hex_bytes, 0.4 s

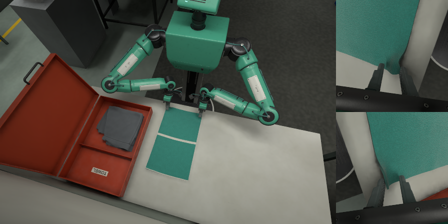R -45 1114 604, -9 93 -35, -24 -36 -90, 29. L 189 1110 539, -10 93 -35, 24 36 90, 32. Base. Camera 1944, -3 89 45, 100 4 0

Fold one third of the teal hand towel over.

80E8026D79297F9801B018057CD6B06D87FF7FDAA4800800800
